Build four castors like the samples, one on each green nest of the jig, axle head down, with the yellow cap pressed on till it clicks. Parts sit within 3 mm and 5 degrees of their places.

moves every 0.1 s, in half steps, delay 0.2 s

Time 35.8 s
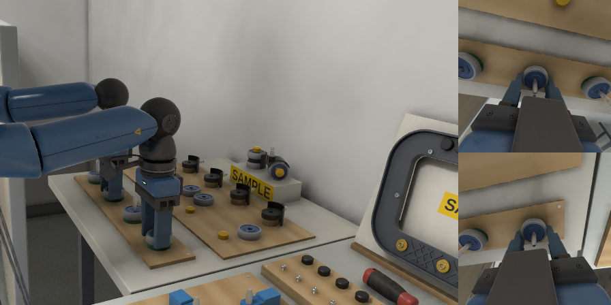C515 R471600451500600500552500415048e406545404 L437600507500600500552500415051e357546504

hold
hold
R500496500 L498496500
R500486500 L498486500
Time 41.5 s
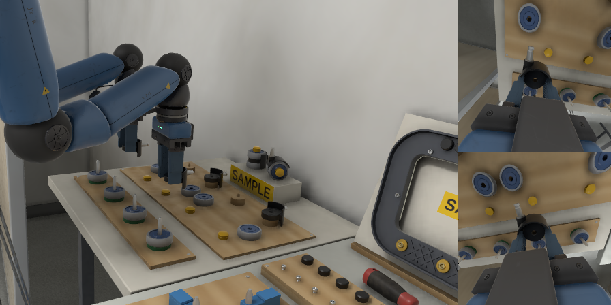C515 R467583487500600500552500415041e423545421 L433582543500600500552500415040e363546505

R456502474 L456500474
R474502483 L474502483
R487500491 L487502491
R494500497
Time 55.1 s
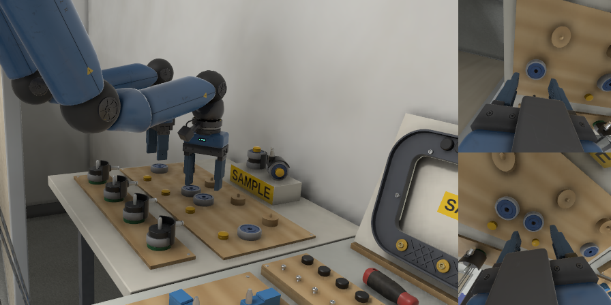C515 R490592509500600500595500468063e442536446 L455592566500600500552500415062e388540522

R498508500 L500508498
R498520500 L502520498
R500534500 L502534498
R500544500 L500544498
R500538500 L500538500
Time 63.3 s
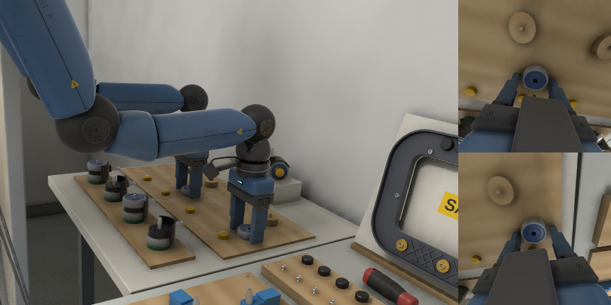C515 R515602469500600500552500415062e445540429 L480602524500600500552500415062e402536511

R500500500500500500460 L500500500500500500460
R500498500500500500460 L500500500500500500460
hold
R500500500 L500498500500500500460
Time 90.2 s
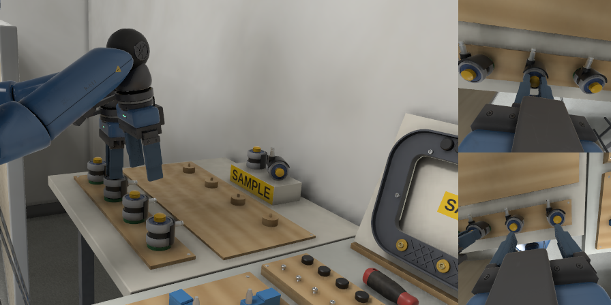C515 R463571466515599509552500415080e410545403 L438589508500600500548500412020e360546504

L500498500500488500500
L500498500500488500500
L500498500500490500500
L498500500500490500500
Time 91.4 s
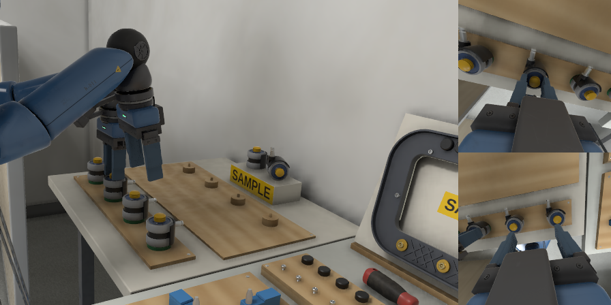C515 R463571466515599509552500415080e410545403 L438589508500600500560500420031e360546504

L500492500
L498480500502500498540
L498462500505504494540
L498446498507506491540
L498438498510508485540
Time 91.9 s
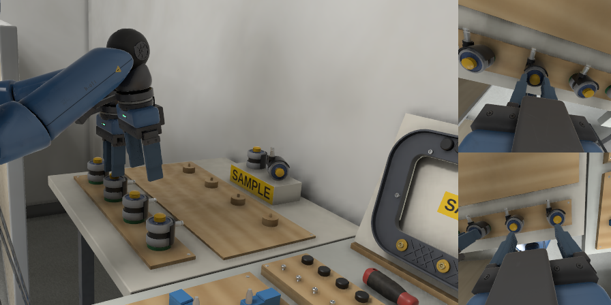C515 R463571466515599509552500415080e410545403 L438584508502600501559500419031e360546504

L498440498512510483540
L496456500509510487534
L498474500505506492500
L500488500502502496500
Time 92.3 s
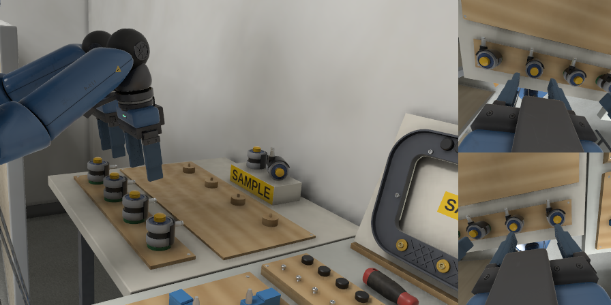C515 R463571466515599509552500415080e410545403 L438572508513599508553500415071e357546504

hold
hold
hold
hold
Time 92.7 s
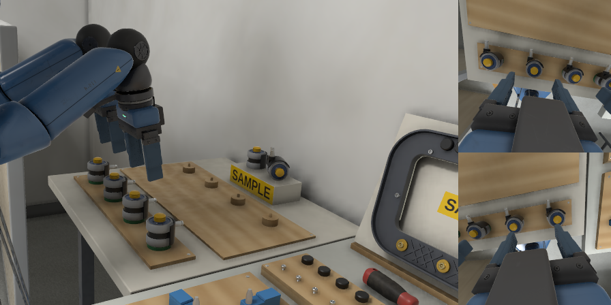C515 R463571466515599509552500415080e410545403 L438571508515598509552500415079e356546504

hold
hold
hold
hold
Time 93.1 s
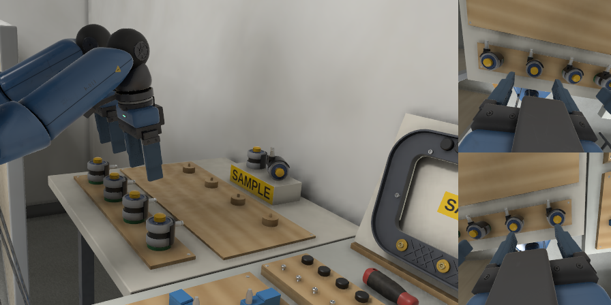C515 R463571466515599509552500415080e410545403 L438571508515598509552500415079e356546504

hold
hold
hold
hold
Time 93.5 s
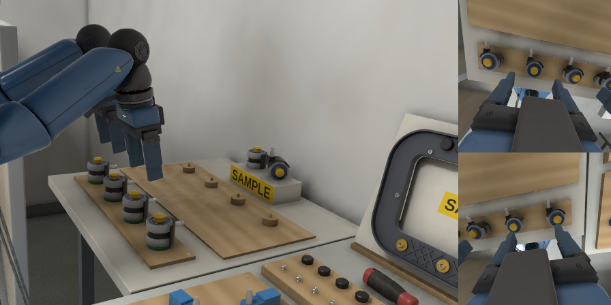C515 R463571466515599509552500415080e410545403 L438571508515598509552500415079e356546504

done
